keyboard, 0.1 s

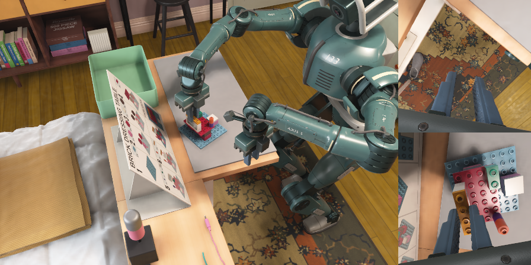R -46 918 884, -1 100 0, 76 1 65, 14. L 131 888 679, 0 100 0, 76 0 65, 24. Base. Camera 1028, -2 75 66, 100 3 0

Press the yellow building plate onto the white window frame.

R> x14
